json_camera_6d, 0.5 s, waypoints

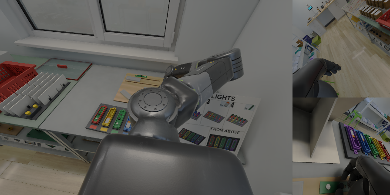R 87 48 761, -4 67 74, -70 51 -51, 10, tips 18 29 106, 18 65 108, 7 43 74, -10 40 66, -21 39 59. L -525 143 -56, -4 68 73, 99 14 -7, 96, tips 15 12 123, 21 -106 124, 4 -106 125, -13 -107 122, -28 -104 102. Base. Head -81 47. Camera 601, 4 -68 -74
{"right": {"position": [0.087, 0.048, 0.761], "rotation": [0.717, 0.535, -0.447, -0.696, 0.509, -0.507], "gripper": 0.010, "thumb": [0.018, 0.029, 0.106], "index": [0.018, 0.065, 0.108], "middle": [0.007, 0.043, 0.074], "ring": [-0.010, 0.040, 0.066], "little": [-0.021, 0.039, 0.059]}, "left": {"position": [-0.525, 0.143, -0.056], "rotation": [0.151, -0.722, 0.675, 0.988, 0.138, -0.074], "gripper": 0.096, "thumb": [0.015, 0.012, 0.123], "index": [0.021, -0.106, 0.124], "middle": [0.004, -0.106, 0.125], "ring": [-0.013, -0.107, 0.122], "little": [-0.028, -0.104, 0.102]}, "base": [0.000, 0.000, 0.000], "head": [-1.420, 0.819]}

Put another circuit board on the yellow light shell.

{"right": {"position": [0.087, 0.049, 0.762], "rotation": [0.718, 0.535, -0.446, -0.695, 0.510, -0.507], "gripper": 0.003, "thumb": [0.018, 0.034, 0.106], "index": [0.018, 0.060, 0.108], "middle": [0.007, 0.044, 0.073], "ring": [-0.010, 0.040, 0.066], "little": [-0.021, 0.039, 0.060]}, "left": {"position": [-0.525, 0.143, -0.056], "rotation": [0.151, -0.722, 0.675, 0.988, 0.137, -0.075], "gripper": 0.096, "thumb": [0.015, 0.012, 0.123], "index": [0.021, -0.106, 0.124], "middle": [0.004, -0.106, 0.125], "ring": [-0.013, -0.107, 0.122], "little": [-0.028, -0.104, 0.102]}, "base": [0.000, 0.000, 0.000], "head": [-1.419, 0.819]}
